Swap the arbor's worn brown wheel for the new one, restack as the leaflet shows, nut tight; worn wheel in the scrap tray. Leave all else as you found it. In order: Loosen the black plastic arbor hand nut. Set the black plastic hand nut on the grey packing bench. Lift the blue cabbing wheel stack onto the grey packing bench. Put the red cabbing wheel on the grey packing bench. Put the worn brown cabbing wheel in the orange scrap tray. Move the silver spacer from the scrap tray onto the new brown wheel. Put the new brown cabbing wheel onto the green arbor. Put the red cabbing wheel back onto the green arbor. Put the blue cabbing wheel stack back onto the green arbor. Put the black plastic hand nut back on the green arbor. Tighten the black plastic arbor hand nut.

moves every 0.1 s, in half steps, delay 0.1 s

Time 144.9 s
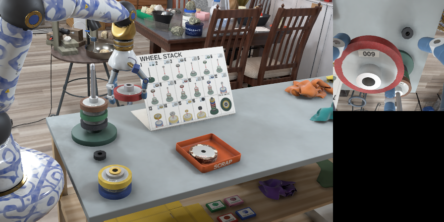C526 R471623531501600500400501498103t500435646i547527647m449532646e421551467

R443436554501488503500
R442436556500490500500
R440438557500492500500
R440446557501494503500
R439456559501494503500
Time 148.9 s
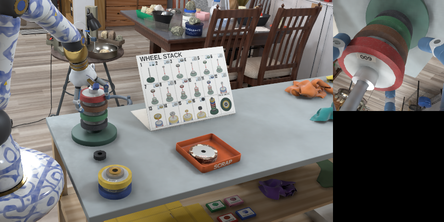C526 R441648561511594532402517486103t500435646i547527647m450533646e412548474

R500500500t500499500m499500500
Rt500499500i501501500m499501500
Rt500498500i502501500m498501500
R499496497t500498500i503502500m498501500
R495484484500502500500t500495500i507504500m495502500
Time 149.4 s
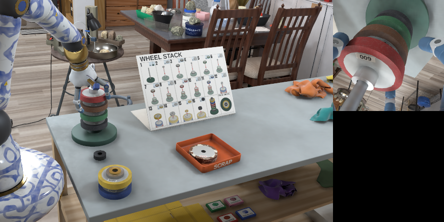C526 R441647560511594532403517485108t500432646i548528647m448534646e412548473

R487472469t500492500i513508500m490503500
R491464453497502501500t500492501i517510500m487505501e503502432
R505458437496504500500t500490500i517510499m485506500e529514409
R526466423492510503500t500503500i501500499m501498500e526518414
R546482418488516505500t500508500e515514440
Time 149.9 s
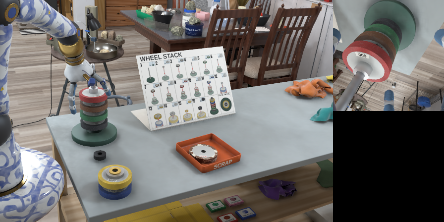C526 R441638546512595529402516489141t500421647i567539647m432540647e412549455

R558500417485518508500e509510460
R561512412486516506500e507510465
R557520410487514507500e502510465
R551526409487516507500
R547530407487518507500
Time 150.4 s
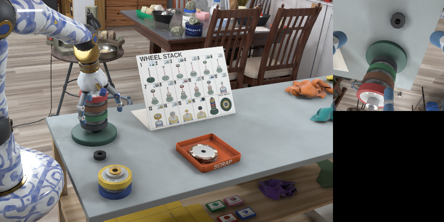C526 R456642522509598517400509503124t500430647i561535646m440535646e414552444

R544532406487518507500
R543538407487516507500e499504488
R542542409487516507500
R540550413487516507500
R537560418487518507500
